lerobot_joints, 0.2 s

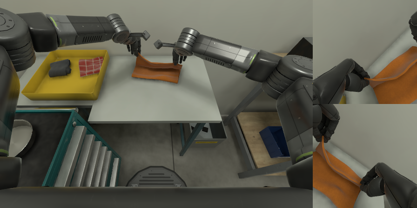R joints 82 26 -86 82 42 -67 67, 630 -95 92, 12 0 -99, 99 -4 12, 0, tips 14 38 125, 20 50 125, 5 49 125, -12 47 122, -28 49 110. L joints 102 19 -120 66 78 -36 49, 679 100 106, 10 -3 -99, -97 21 -11, 0, tips 14 -41 125, 22 -53 126, 4 -45 124, -13 -47 122, -28 -49 109. Torso joints 333. Base. Head 0 55. Camera 74 0 533, 56 0 -83, 0 -100 0
{"right_j1.pos": 81.6, "right_j2.pos": 25.6, "right_j3.pos": -86.3, "right_j4.pos": 81.9, "right_j5.pos": 41.9, "right_j6.pos": -67.4, "right_j7.pos": 67.3, "right_grip.pos": 0, "right_thumb_x.pos": 14.1, "right_thumb_y.pos": 38.2, "right_thumb_z.pos": 124.9, "right_index_x.pos": 20.1, "right_index_y.pos": 49.6, "right_index_z.pos": 125.3, "right_middle_x.pos": 4.5, "right_middle_y.pos": 49.2, "right_middle_z.pos": 125.2, "right_ring_x.pos": -12.5, "right_ring_y.pos": 46.8, "right_ring_z.pos": 122.0, "right_little_x.pos": -28.0, "right_little_y.pos": 49.3, "right_little_z.pos": 109.5, "left_j1.pos": 101.6, "left_j2.pos": 19.2, "left_j3.pos": -119.8, "left_j4.pos": 65.8, "left_j5.pos": 78.0, "left_j6.pos": -35.9, "left_j7.pos": 49.0, "left_grip.pos": 0, "left_thumb_x.pos": 14.1, "left_thumb_y.pos": -40.9, "left_thumb_z.pos": 124.6, "left_index_x.pos": 22.3, "left_index_y.pos": -53.3, "left_index_z.pos": 126.5, "left_middle_x.pos": 4.0, "left_middle_y.pos": -45.3, "left_middle_z.pos": 123.6, "left_ring_x.pos": -12.7, "left_ring_y.pos": -47.2, "left_ring_z.pos": 121.8, "left_little_x.pos": -27.5, "left_little_y.pos": -48.8, "left_little_z.pos": 109.5, "t1.pos": 333.1, "forward.pos": 0.0, "left.pos": 0.0, "turn_left.pos": 0.0, "pan.pos": 0.1, "tilt.pos": 55.0}

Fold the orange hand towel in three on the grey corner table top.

{"right_j1.pos": 82.7, "right_j2.pos": 24.5, "right_j3.pos": -85.5, "right_j4.pos": 79.6, "right_j5.pos": 43.8, "right_j6.pos": -68.4, "right_j7.pos": 65.8, "right_grip.pos": 0, "right_thumb_x.pos": 17.5, "right_thumb_y.pos": 62.8, "right_thumb_z.pos": 114.7, "right_index_x.pos": 19.5, "right_index_y.pos": 35.7, "right_index_z.pos": 119.1, "right_middle_x.pos": 4.8, "right_middle_y.pos": 43.2, "right_middle_z.pos": 121.8, "right_ring_x.pos": -12.5, "right_ring_y.pos": 46.8, "right_ring_z.pos": 122.0, "right_little_x.pos": -27.9, "right_little_y.pos": 49.3, "right_little_z.pos": 109.5, "left_j1.pos": 101.8, "left_j2.pos": 19.1, "left_j3.pos": -120.0, "left_j4.pos": 65.8, "left_j5.pos": 77.8, "left_j6.pos": -36.5, "left_j7.pos": 49.4, "left_grip.pos": 0, "left_thumb_x.pos": 16.9, "left_thumb_y.pos": -60.5, "left_thumb_z.pos": 116.8, "left_index_x.pos": 20.2, "left_index_y.pos": -40.1, "left_index_z.pos": 121.4, "left_middle_x.pos": 4.7, "left_middle_y.pos": -44.1, "left_middle_z.pos": 122.7, "left_ring_x.pos": -12.7, "left_ring_y.pos": -47.8, "left_ring_z.pos": 121.5, "left_little_x.pos": -27.0, "left_little_y.pos": -49.3, "left_little_z.pos": 109.4, "t1.pos": 333.1, "forward.pos": 0.1, "left.pos": 0.0, "turn_left.pos": 0.0, "pan.pos": 0.1, "tilt.pos": 55.0}
